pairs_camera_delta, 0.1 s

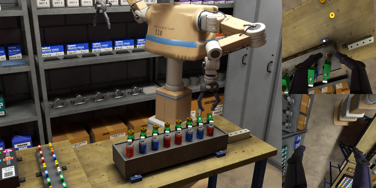R -247 -429 1827, 0 93 36, 71 25 -66, 126, tips 0 -74 146, 0 74 147. L 341 73 1485, 0 94 35, 99 -4 10, 34, tips 0 26 146, 0 -25 147. Base. Camera 1582, 0 -93 -35

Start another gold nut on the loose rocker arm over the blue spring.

R: position x=+0 y=+0 z=+0 | L: position x=+2 y=+3 z=+51 rotation rx=+0.3 ry=-6.4 rz=-2.3 grip=+1 thumb thumb_x=+0 thumb_y=+0 thumb_z=+0 index index_x=+0 index_y=+0 index_z=+0 | base forward=+0 left=+0 turn_left=+0.0
